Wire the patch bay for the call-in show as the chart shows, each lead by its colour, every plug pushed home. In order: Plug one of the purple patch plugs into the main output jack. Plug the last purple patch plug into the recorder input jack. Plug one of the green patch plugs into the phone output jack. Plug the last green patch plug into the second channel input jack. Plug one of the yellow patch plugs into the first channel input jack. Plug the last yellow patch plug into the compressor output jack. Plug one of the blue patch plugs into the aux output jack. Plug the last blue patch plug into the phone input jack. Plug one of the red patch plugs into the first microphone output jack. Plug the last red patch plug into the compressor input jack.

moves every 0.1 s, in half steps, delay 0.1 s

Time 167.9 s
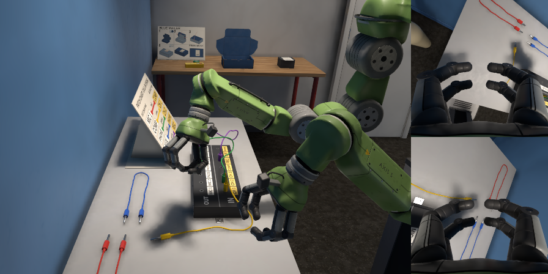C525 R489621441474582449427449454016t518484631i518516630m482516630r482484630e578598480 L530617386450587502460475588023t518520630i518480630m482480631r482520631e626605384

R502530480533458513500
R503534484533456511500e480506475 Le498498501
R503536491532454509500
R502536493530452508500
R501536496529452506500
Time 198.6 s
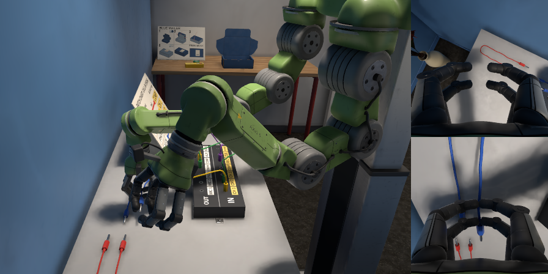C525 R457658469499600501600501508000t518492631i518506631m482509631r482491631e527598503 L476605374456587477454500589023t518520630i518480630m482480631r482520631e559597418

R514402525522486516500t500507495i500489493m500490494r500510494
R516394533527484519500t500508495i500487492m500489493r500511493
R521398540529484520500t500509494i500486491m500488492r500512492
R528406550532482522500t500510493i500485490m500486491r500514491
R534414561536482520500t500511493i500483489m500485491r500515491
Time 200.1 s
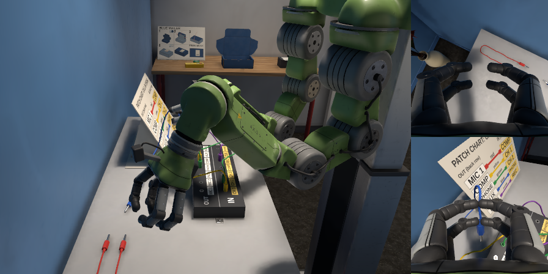C525 R483612521441551563577513562000t518492631i518506631m482509631r482492631e572620523 L476605374456587477454500589023t518520630i518480630m482480631r482520631e559597417

R555526590542494512500
R549552577537496512500
R533572553526498509500
R520578529514498506500
R508566512507500502500
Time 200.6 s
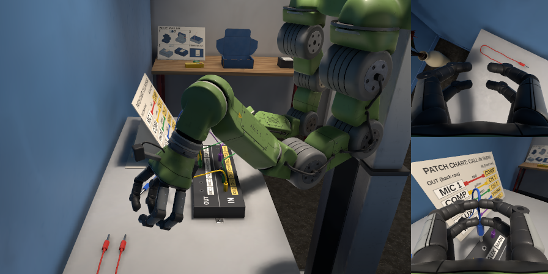C525 R496620542434523571573499568000t518492631i518506631m482509631r482492631e597621543 L477605375456587477454500589023t518520630i518480630m482480631r482520631e559597417

R503548503
R502524499
hold
hold
hold
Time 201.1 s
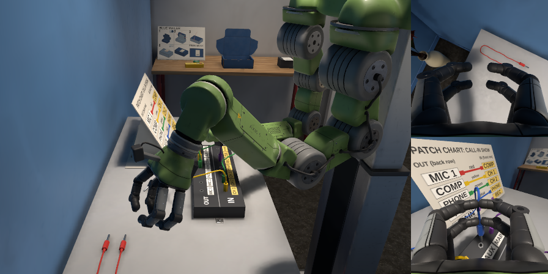C525 R496631543433520572573497568000t518492631i518506631m482509631r482492631e600621544 L476605375456587477454500589023t518520630i518480630m482480631r482520631e559597417

hold
R499512503
R497526503
R497530503
R500526500
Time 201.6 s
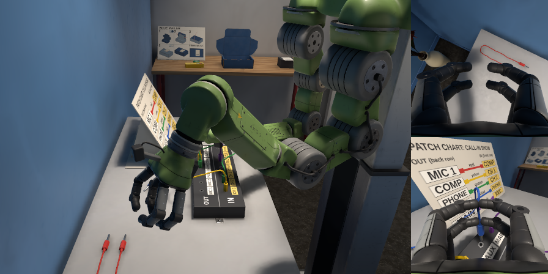C525 R496634543434520572573497568000t518492631i518506631m482509631r482492631e600621544 L476605375456587477454500589023t518520630i518480630m482480631r482520631e559597417

R502520499
R504516501
R506516500
R508516500
R508510500
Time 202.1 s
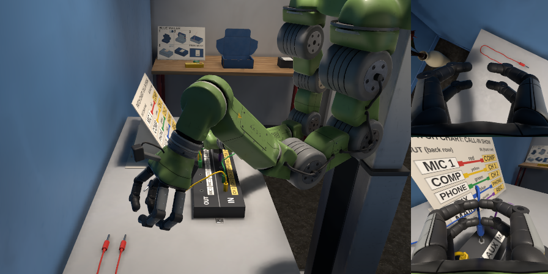C525 R496639543433520572573497568000t518492631i518506631m482509631r482492631e599622544 L476605375456587477454500589023t518520630i518480630m482480631r482520631e559597417

R504504501r500506497
hold
hold
hold
hold
R504510501493500492500
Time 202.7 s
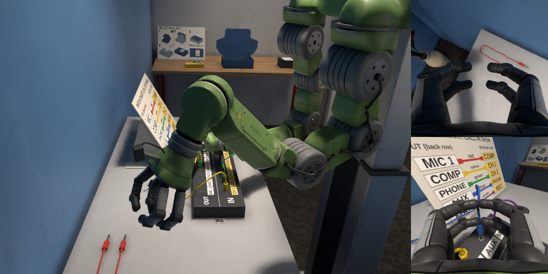C525 R497640543434520572573497568000t518492631i518506631m482509631r482491631e599622544 L476605375456587477454500589023t518520630i518480630m482480631r482520631e559597417

R506516500485500486500
R507524502482498483500
R505530503482498483500t500506497i500492496m500493497
R501528504483500484500t500506496i500491495m500492496r500507496
R501528504487500485500t500507496m500491496r500508496
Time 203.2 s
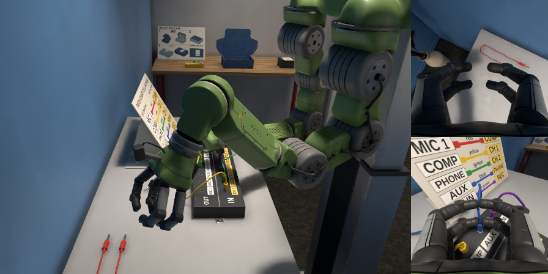C525 R498644542437537568573498569000t518492632i518506631m482509631r482491631e601621544 L477605374456587477454500589023t518520630i518480630m482480631r482520631e559597417

R501528504493500490500i500490494m500490495r500509495
R501522504t500508495i500489493m500489494r500510494
Ri500488493r500511494
Rt500509494i500487492m500488493r500512493
R503508501m500487493
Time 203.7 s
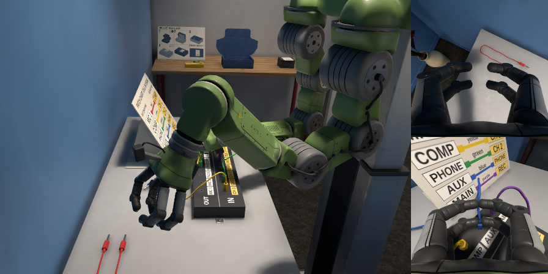C525 R497647543439544566573498569000t518492631i518506631m482510631r482491631e601621543 L477605374456587477454500589023t518520630i518480630m482480631r482520631e559597417

R503504501i500486491m500486492r500513492
R501502502t500510493i500485490m500485491r500514491
Rt500511493r500515491
Rt500511492i500484489m500484490r500515490
Ri500483489r500516490
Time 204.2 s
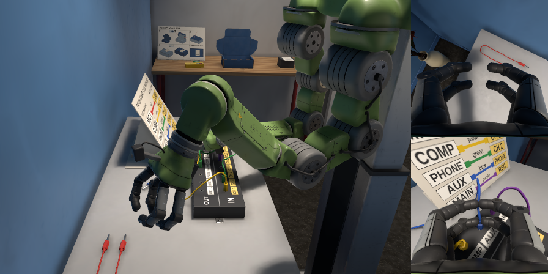C525 R497647543439544566573498569000t518492631i518506631m482509631r482491631e601621543 L476605375456587477454500589023t518520630i518480630m482480631r482520631e559597417

Rm500483489
hold
hold
hold
hold
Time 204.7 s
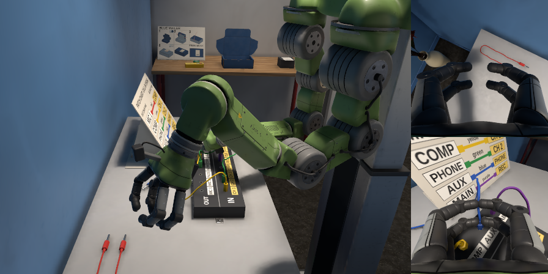C525 R497647543439544566573498569000t518492632i518505631m482509631r482491631e601621543 L477605375456587477454500589023t518520630i518480630m482480631r482520631e559597417

hold
Rt500509493i500487491m500486491r500513492
Rt500502496i500498496m500495496r500504496
Rt500494499i500508499m500504499r500495499
Rt501493500i500510500m500506500r500493500
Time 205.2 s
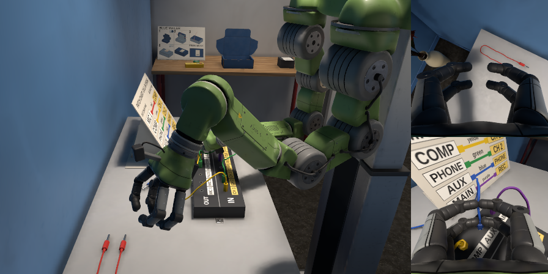C525 R497647543439544566573498569000t518491631i518506630m482510631r482491630e601621543 L477605375456587477454500589023t518520630i518480630m482480631r482520631e559597417

Rt501492501i500511501m500507500r500492501
R503502503t500496500i500506501r500494501
Rt500499500i500502500m500502500r500496500
hold
R508494493m500499500
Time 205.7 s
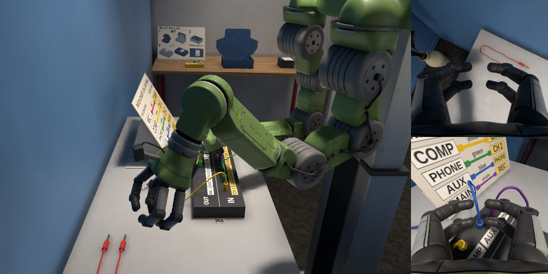C525 R498647543439544566573498569017t518484631i518516631m482516630r482483631e601621543 L476605375456587477454500589023t518520630i518480630m482480631r482520631e559597417

R516486485
R523478478
R524472476r500501501
R519476481
hold
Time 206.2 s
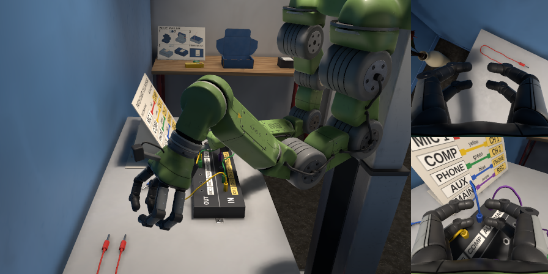C525 R502642538439544566572498569016t519484631i518516630m482516630r482482631e600620545 L476605375456587477454500589023t518520630i518480630m482480631r482520631e559597417

Rr500502500
Rr500502499
Rr500502499
Rr500502499
R502500499r500502499
R503500497r500502499
Rr500502499
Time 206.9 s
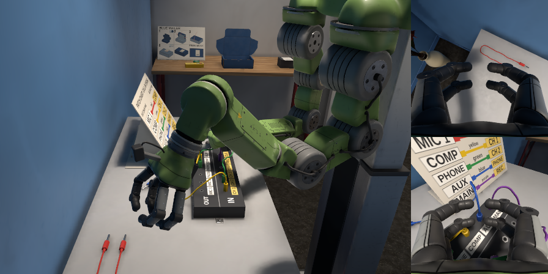C525 R502642538439544566573497569016t519484631i518516630m482516630r482484631e599620546 L476605375456587477454500589023t518520630i518480630m482480631r482520631e559597417

hold
hold
R494478495
R486452490498500501500
R474426483488504502500
R462416478473510502500r500499500
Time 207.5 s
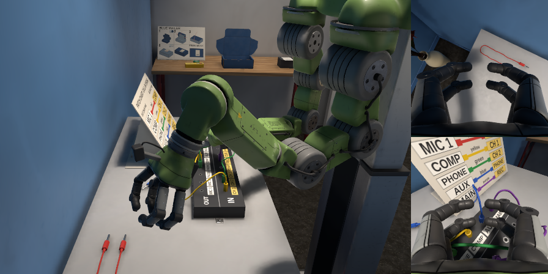C525 R501637536439544566573498569016t519484631i518516630m482516630r482485630e597620544 L476605375456587477454500589023t518520630i518480630m482480631r482520631e559597417

R454420474461518502500
R449436472454522502500
R447454470452526500500
R447468470451528498500
R448482468451530498500
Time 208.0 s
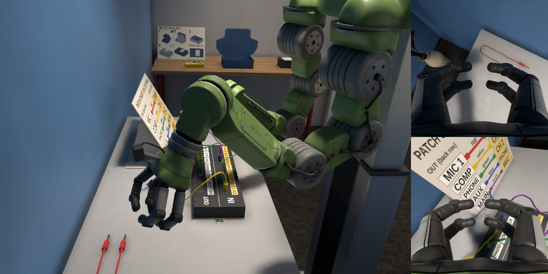C525 R490621530447562558581518556016t519484631i518516630m482516630r482485630e578619528 L476605374456587477454500589023t518520630i518480630m482480631r482520631e559597417

R448492466453532498500
R448506468455534495500
R451516469456534495500
R455530470458536492500
R459542471459538490500
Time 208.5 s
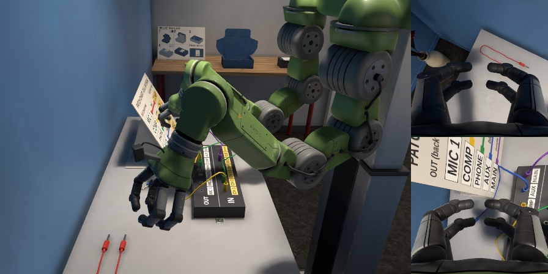C525 R475620520466586538594531514016t519484631i518516630m482516630r482485630e557608520 L476605374456587477454500589023t518520630i518480630m482480631r482520631e559597418

R466554473461540489500
R473564475462540487500
R480576481464540484500
R485584484467542483500
R488586487472538484500
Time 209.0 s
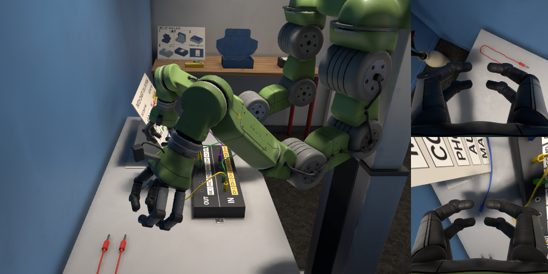C525 R466636512487598515594517470016t519484631i518516630m482516630r482485630e544601521 L476605374456587477454500589023t518520630i518480630m482480631r482520631e559597418

R492582488477532486500
R496566493485520492500
R499548496493508498500
R501526497
hold
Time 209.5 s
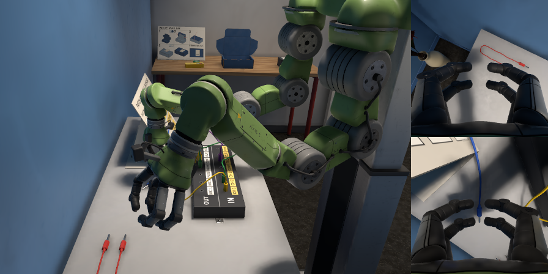C525 R464654509501600500585500447016t519484631i518516630m482516630r482485630e539602523 L476605375456587477454500589023t518520630i518480630m482480631r482520631e559597418

hold
hold
R510506512500506500500
R515510522500510500500
R518510524500510500500
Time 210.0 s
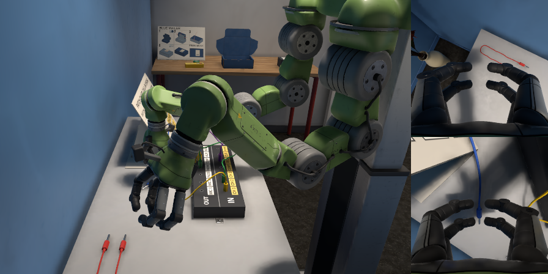C525 R464656510500600500584500446016t519484631i518516630m482516630r482485630e540604523 L476605374456587477454500589023t518520630i518480630m482480631r482520631e559597418

R514508519500510500500
R509506510
hold
hold
R501498502
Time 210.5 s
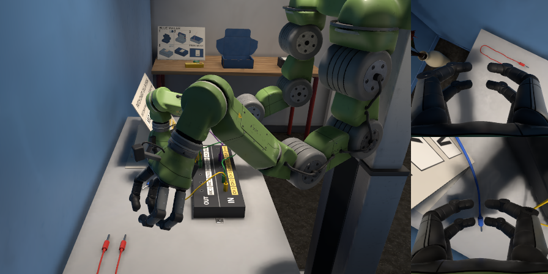C525 R467658514500600500581500441016t519484631i518516630m482516630r482485630e543605525 L476605375456587477454500589023t518520630i518480630m482480631r482520631e559597418

R500500500
R495508491505500496500
R490520482512498492500
R486532481515498489500
R489540485517500488500
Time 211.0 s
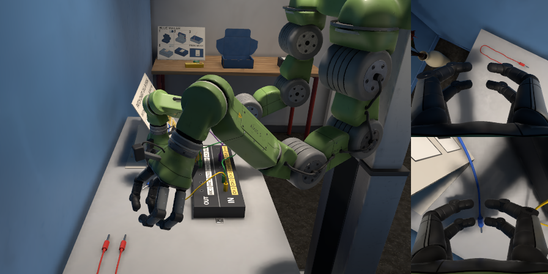C525 R466659512502600503581500441016t519484631i518516630m482516630r482485630e540604523 L477605375456587477454500589023t518520630i518480630m482480631r482520631e559597418

R495534491
R499526496
R503516501
R503508501
R503502501
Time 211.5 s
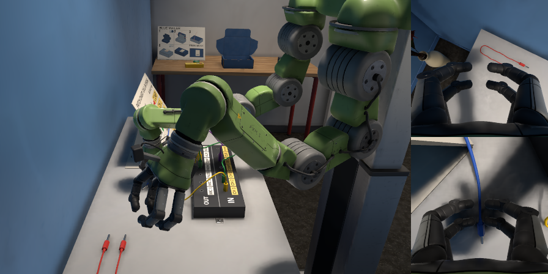C525 R464668510509599512581500441016t519484631i518516630m482516630r482485630e534604519 L476605374456587477454500589023t518520630i518480630m482480631r482520631e559597418

hold
hold
hold
hold
hold
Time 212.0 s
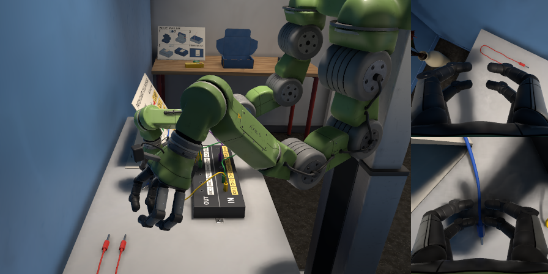C525 R464669510508599512581500441016t519484631i518516630m482516630r482485630e534604519 L476605374456587477454500589023t518520630i518480630m482480631r482520631e559597418

R501498502
R501498502
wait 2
Rt500505499i500495500m500495500r500504500
Rt500505499
Rt500505500i500495500m500495500r500504500
Rt500503500i500495500m500495500r500505500
